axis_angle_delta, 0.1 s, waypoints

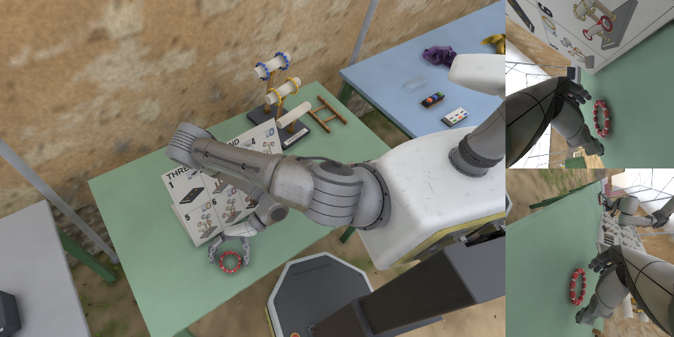R 393 -142 28, 67 20 -71, -19 98 10, 91, tips 10 -2 133, 24 105 136, 6 105 135, -11 105 132. L 170 429 28, -62 32 -71, -38 -92 -9, 92, tips 10 3 134, 25 -105 136, 6 -105 135, -11 -105 132. Base. Camera -146 483 1038, 53 -18 -83, -27 -96 4

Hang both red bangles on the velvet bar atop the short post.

right position: -0.1 0.0 -0.8; rotation: 0.79 0.58 -0.20 0.1; gripper: 9.1; thumb: 0.1 0.1 0.0; index: 0.0 0.1 0.0; middle: 0.0 0.0 0.0; ring: 0.0 0.0 0.0
left position: 0.0 0.0 -0.7; rotation: -0.55 0.08 0.83 1.1; gripper: 9.3; thumb: 0.0 0.0 0.0; middle: 0.0 0.0 0.0; ring: 0.0 0.0 0.0
base: 0.0 0.0 -0.1
